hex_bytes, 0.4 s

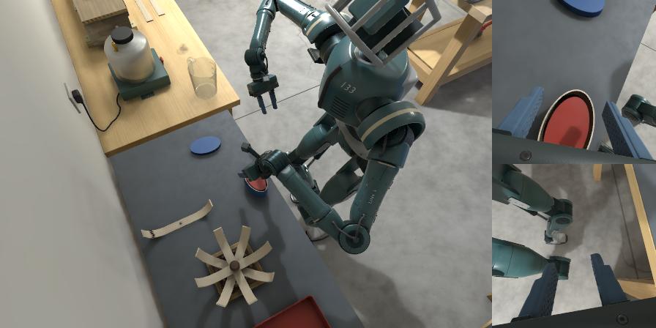R 80 1017 855, 29 83 -49, -85 -1 -52, 40. L -1 1005 576, -37 84 40, 74 1 67, 70. Base. Camera 1093, -1 86 51, 100 1 0

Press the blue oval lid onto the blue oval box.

800800800800800800A2E9BB7F29269868035B22BA800800800
